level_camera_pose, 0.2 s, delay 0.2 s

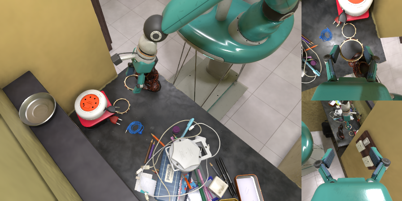R -170 351 785, 11 51 -85, -87 -37 -33, 96. L -100 623 396, -40 91 -15, -35 0 94, 69. Camera 748, -5 89 45, 100 6 0
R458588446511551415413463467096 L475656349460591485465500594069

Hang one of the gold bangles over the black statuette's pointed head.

L483636359462592487466500594060
